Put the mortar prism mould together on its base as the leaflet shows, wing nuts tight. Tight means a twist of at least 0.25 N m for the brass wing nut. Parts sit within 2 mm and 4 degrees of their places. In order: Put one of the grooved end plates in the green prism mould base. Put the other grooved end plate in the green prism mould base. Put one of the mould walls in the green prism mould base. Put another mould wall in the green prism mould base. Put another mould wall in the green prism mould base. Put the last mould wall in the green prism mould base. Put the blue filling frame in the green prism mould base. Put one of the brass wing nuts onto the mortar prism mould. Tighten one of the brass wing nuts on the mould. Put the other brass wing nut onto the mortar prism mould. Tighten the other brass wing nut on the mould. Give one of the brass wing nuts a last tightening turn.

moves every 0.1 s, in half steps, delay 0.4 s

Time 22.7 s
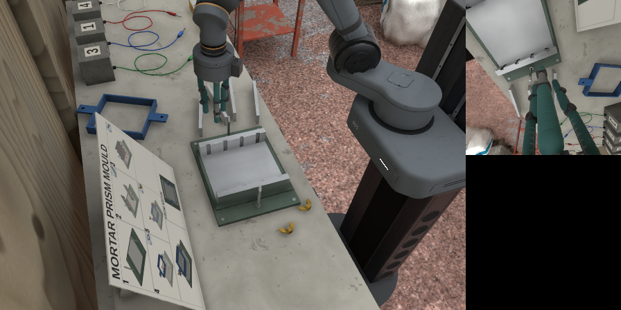C550 R484686455500600499418499442040e529574452

R482564529501520502500
R492558509
R496540501
R499520498501500502500
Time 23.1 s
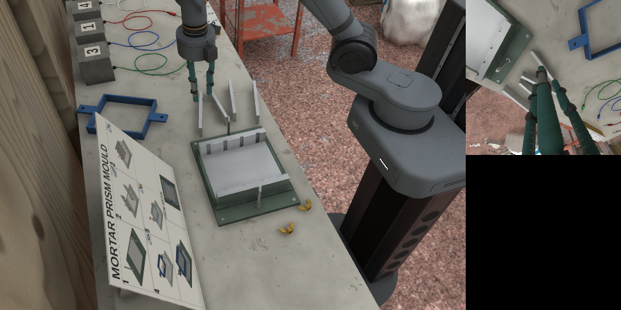C550 R473688476500600499401500489040e520582463

hold
hold
hold
R507512500
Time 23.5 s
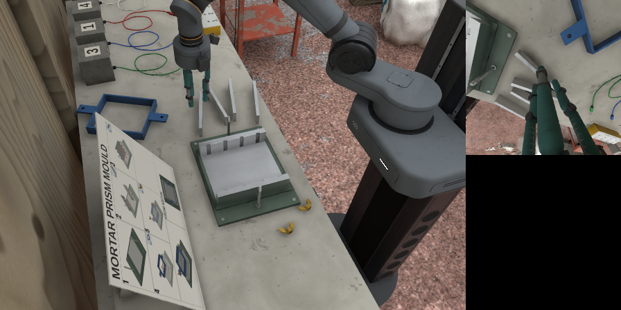C550 R470699480500600499400500498040e515589466

R512528499502498499500
R510542500
R504548499500498500500
R500544500
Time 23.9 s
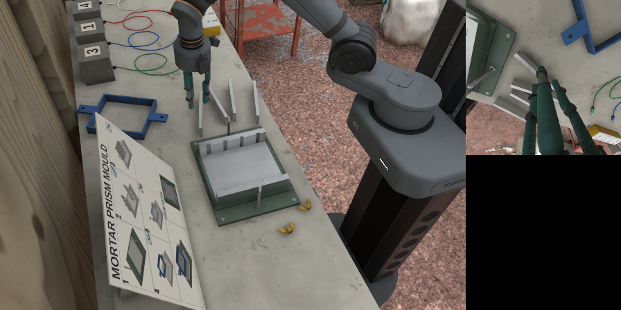C550 R470700480500600499400500499040e515589466

R500534500
R500518500
hold
R500500500
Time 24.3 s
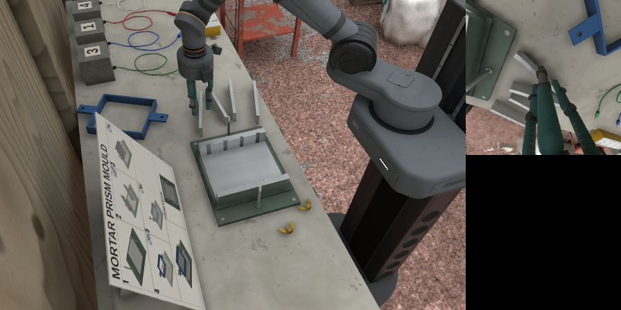C550 R472708480500600500400500497040e512593467

R500500500501500502468
hold
hold
hold
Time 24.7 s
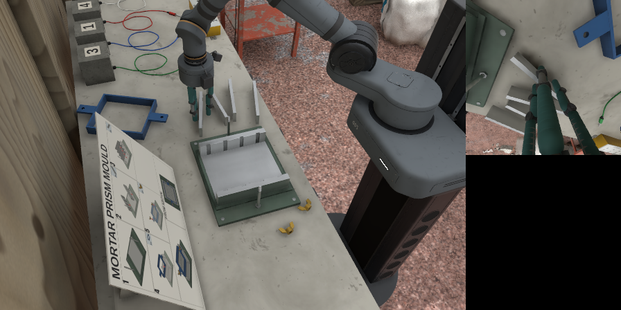C550 R472713480500600500400500497040e510596467

hold
hold
hold
hold
